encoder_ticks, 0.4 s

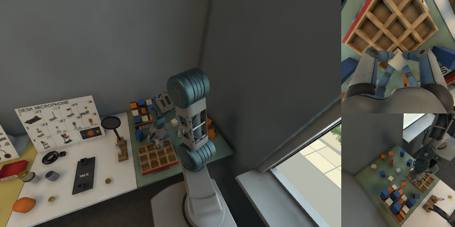R joints 8 -29 11 140 -5 28 21, 459 97 77, -1 7 -100, 100 6 0, 35, tips 0 -27 157, 28 0 157, 0 27 157, -27 0 157. Torso joints 587. Base. Camera 18 141 780, 67 -19 -72, -27 -96 0
2134,1716,2171,3639,1996,2368,2281,35,0,-27,157,28,0,157,0,27,157,-27,0,157,587,0,0,2048

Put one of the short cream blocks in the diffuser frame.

2134,1717,2218,3649,1997,2303,2276,20,0,-19,154,17,0,153,0,15,152,-16,0,153,587,0,0,2048
